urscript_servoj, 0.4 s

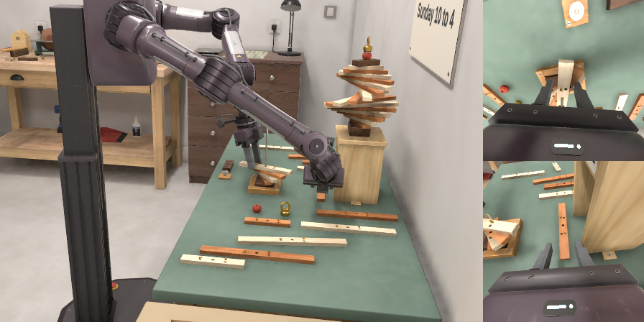R joints 66 39 -106 42 -18 54 -133, 629 -248 56, 23 77 -59, 96 -28 0, 44. L joints 87 -3 -117 84 -54 -13 144, 445 -108 77, 22 -14 -97, 55 84 0, 42. Torso joints 825. Base. Camera 203 -1572 627, 13 93 -34, 99 -13 2
servoj([1.1551, 0.6732, -1.8543, 0.7336, -0.3170, 0.9470, -2.3221]) # right
rq_move(153) # right
servoj([1.5258, -0.0598, -2.0388, 1.4743, -0.9501, -0.2200, 2.5208]) # left
rq_move(158) # left
set_torso([0.825])
set_base([0.000, 0.000, 0.0000])

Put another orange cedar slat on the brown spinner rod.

servoj([1.1373, 0.6499, -1.8549, 0.6949, -0.3041, 0.9597, -2.3224]) # right
servoj([1.5464, -0.0379, -2.0284, 1.5056, -0.9586, -0.2114, 2.5097]) # left
rq_move(152) # left
